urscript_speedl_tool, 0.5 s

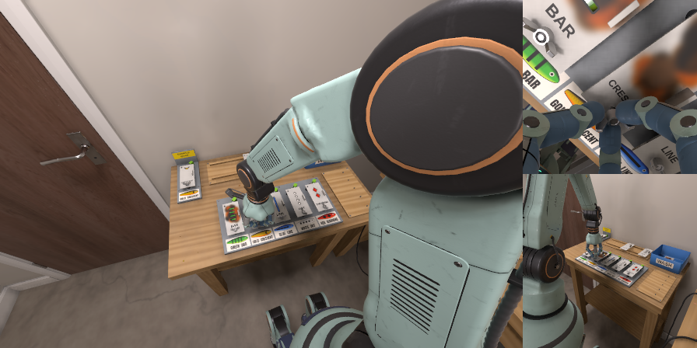R -8 582 287, 0 100 0, 78 0 62, 10, tips 0 -14 145, 13 7 144, -9 5 146. Base. Head -16 50. Camera 621, 0 77 64, 100 0 0

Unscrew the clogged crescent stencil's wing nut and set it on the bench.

speedl(in_tool([-0.001, 0.000, -0.028, 0.00, 0.00, 0.00]), a=5)
rq_move(255)
set_thumb([0.000, 0.000, 0.000])
set_index([-0.003, 0.001, -0.001])
set_middle([0.000, 0.000, 0.000])
set_base([0.000, 0.000, 0.000])
set_head([0.00, 0.00])
